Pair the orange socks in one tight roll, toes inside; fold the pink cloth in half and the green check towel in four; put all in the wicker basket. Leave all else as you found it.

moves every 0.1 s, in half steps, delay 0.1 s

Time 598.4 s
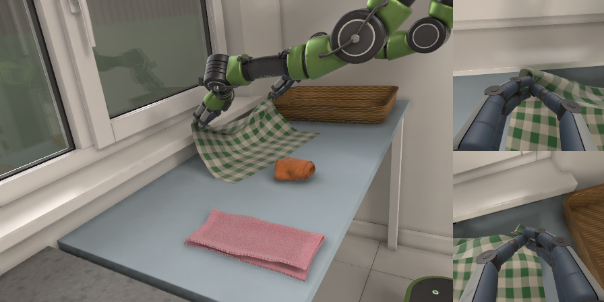C520 R539574592445574539564507576000t500490645i512501646m488501645e649530530 L473574516445574539564507576000t500511644i512498646m488500646e568516441

R538510461477502477500 L534512466477500477500
R546516452473502471500 L541514458473500471500
R553520447470502467500 L548520454470502467500
R558532441471502469500 L551530448473502468500
R563544434474500469500 L556544442474502469500
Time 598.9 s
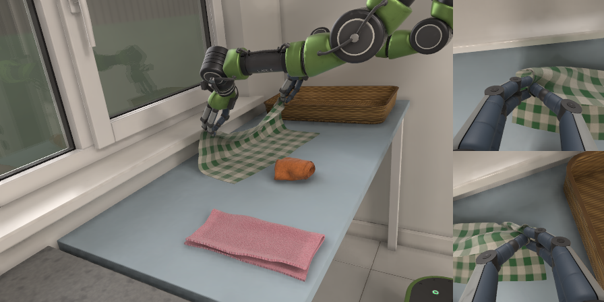C520 R549579582463590524567508574000t500490645i512501647m488501645e650530529 L481579507463590524567508574000t500511644i512498646m488500646e567515441

R566562432481500475500 L559562439481500475500
R566574432487500480500 L559572442485500481500
R556580442496500491500 L552580450
R545582453500500500500 L542582460500500500500
R531574469504500509500 L528574471506500511500
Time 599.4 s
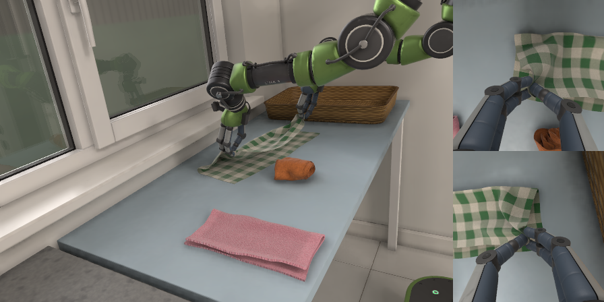C520 R561595568474595516568506573000t500490645i512501647m488501645e658534522 L493595495474595515568506573000t500511644i512498646m488500646e571520437

R521562481508500514500 L518562481509500516500
R513544490509500516500 L511542489509500516500
R508528494508500514500 L508528494507500512500
R505514496
L502506499502500503500
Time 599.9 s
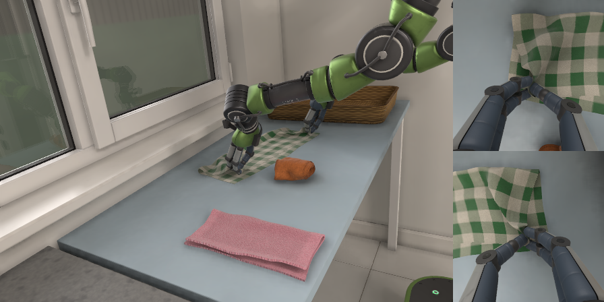C520 R564605566465591521567509574000t500490645i512501647m488501645e664536517 L495604493466592521567509574000t500511644i512498646m488500646e577524433

hold
R502500499
hold
Ri500486492 Lt500483492i500512494m500514493
R503498500t500510495i500494496m500496497 Lt500489495i500505497m500505496
Rt500496499i500510499m500511500 L502498496t500503499i500490500m500490499
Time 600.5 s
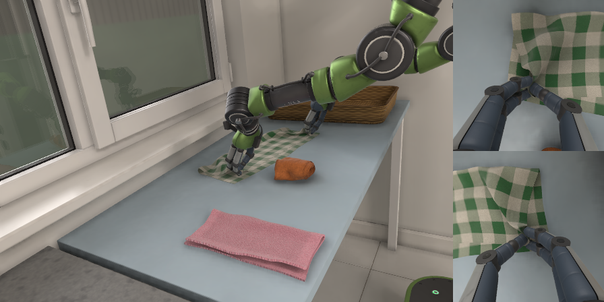C520 R564605566465591521567509574000t500490644i512502646m488502645e664536517 L495605493465591521567508574000t500511644i512498646m488499646e577524433

R505498504t500487501i500520500m500520501 L499498496t500512501i500481501m500479500
R508498504t500484502i500521501m500521502 L497498492t500515502i500480501m500478501
R510498507t500489502i500515501m500514501 L496498491i500486501m500485501
R512500506i500506500m500506500 L496498488t500505500i500494500
R512500506t500499500m500501500 L496498488t500501500m500498500
